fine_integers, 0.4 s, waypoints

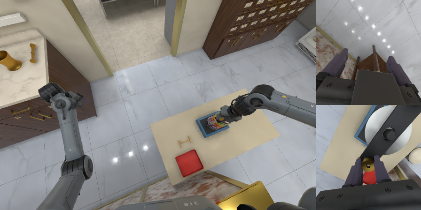R 362 -409 306, 0 1 -100, -48 -88 -1, 29. L 509 430 332, 0 0 -100, 81 -58 0, 94. Base. Camera 216 -6 1010, 36 -4 -93, -11 -99 0
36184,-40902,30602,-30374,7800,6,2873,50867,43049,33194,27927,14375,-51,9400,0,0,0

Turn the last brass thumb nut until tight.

36156,-40828,30605,-23847,20370,-40,3,50833,43071,33183,27930,14378,-54,9400,11,-40,-1
